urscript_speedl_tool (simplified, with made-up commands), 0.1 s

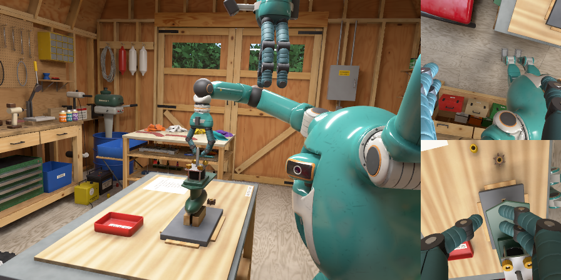R -28 240 1126, -1 100 -1, 93 1 -36, 20, tips 0 -19 145, 12 18 147, -12 18 147. L 99 -18 542, 0 100 0, 4 0 100, 126, tips 0 75 145, 12 -74 147, -12 -74 147. Base. Camera 485, 1 17 99, 100 -5 0

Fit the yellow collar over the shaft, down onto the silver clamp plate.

right: speedl(in_tool([0.153, -0.061, 0.206, -0.06, 0.00, -0.18]), a=5)
right: rq_move(213)
right: set_thumb([0.000, 0.000, 0.000])
right: set_index([0.000, 0.000, 0.000])
right: set_middle([0.000, 0.000, 0.000])
left: speedl(in_tool([0.000, 0.000, 0.000, 0.00, 0.00, 0.00]), a=5)
left: rq_move(0)
left: set_thumb([0.000, 0.000, 0.000])
left: set_index([0.000, 0.000, 0.000])
left: set_middle([0.000, 0.000, 0.000])
set_base([0.000, 0.000, 0.00])
